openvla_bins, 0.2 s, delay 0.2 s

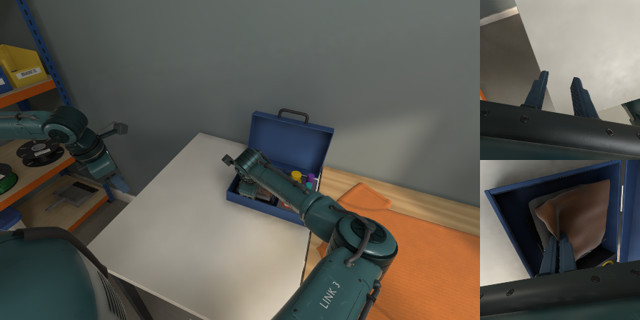R 51 91 770, 13 39 91, 34 -88 33, 2. L -320 63 631, 15 64 75, 62 53 -58, 35. Base. Camera 605, 5 -77 -64

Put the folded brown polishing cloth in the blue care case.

128 129 128 128 128 128 36 128 128 128 128 128 128 81 128 128 128
